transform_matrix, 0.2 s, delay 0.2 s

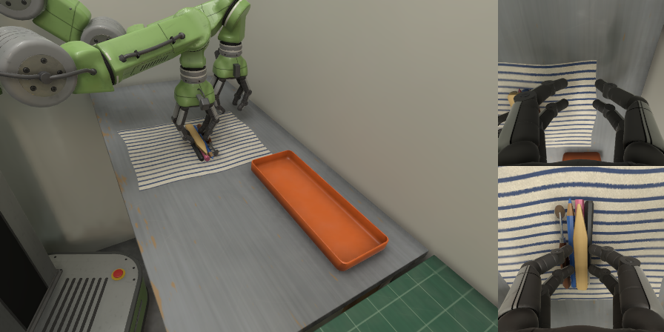R 439 173 30, 0 0 -100, -92 -39 0, 23, tips 18 -19 147, 18 19 147, -18 20 146, -18 -19 147. L 525 306 50, 0 0 -100, 92 40 0, 40, tips 18 28 147, 18 -28 146, -18 -28 146, -18 28 146. Base. Camera 506 -495 448, 9 79 -61, 100 -6 7
right matrix: 0.387 -0.922 0.002 0.439 -0.922 -0.387 0.001 0.173 0.000 -0.003 -1.000 0.030; gripper: 0.023; thumb: 0.018 -0.019 0.147; index: 0.018 0.019 0.147; middle: -0.018 0.020 0.146; ring: -0.018 -0.019 0.147
left matrix: -0.401 0.916 0.002 0.525 0.916 0.401 -0.003 0.306 -0.004 0.000 -1.000 0.050; gripper: 0.040; thumb: 0.018 0.028 0.147; index: 0.018 -0.028 0.146; middle: -0.018 -0.028 0.146; ring: -0.018 0.028 0.146
base: 0.000 0.000 0.000

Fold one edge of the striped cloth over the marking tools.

right matrix: 0.387 -0.922 0.003 0.439 -0.922 -0.387 0.002 0.172 -0.001 -0.004 -1.000 0.042; gripper: 0.027; thumb: 0.018 -0.021 0.147; index: 0.018 0.021 0.147; middle: -0.018 0.021 0.147; ring: -0.018 -0.021 0.147
left matrix: -0.402 0.916 0.002 0.525 0.916 0.402 -0.004 0.306 -0.004 0.001 -1.000 0.050; gripper: 0.041; thumb: 0.018 0.029 0.146; ring: -0.018 0.027 0.146
